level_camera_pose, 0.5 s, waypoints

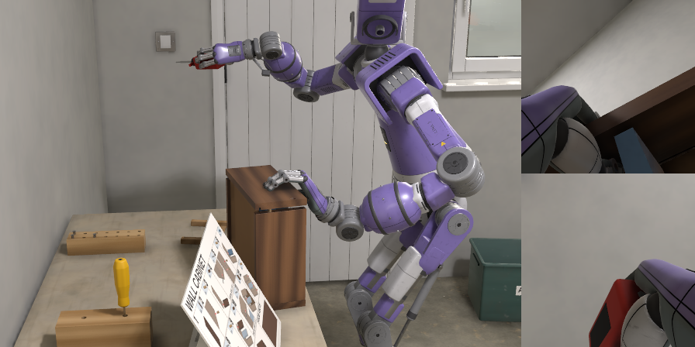R -179 339 2308, -73 34 59, -66 -16 -73, 33, tips -3 21 121, 21 65 124, 4 74 126, -16 67 122. L 16 529 1595, -98 3 -20, 2 100 8, 10, tips 15 -33 125, 19 -57 125, 4 -59 125, -13 -60 122. Base. Camera 791, 0 29 96, 100 1 0
R455585827427534559434484427033t500500500i500500500m500500500r500500500 L504632649402503480502600508010t500500500i500500500m500500500r500500500 B500500500

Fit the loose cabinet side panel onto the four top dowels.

R455584827427534559434484427018t515548481i499475489m500482494r502496500 L504637648402505480503600509000t506462481i501519491m501509496r501509496
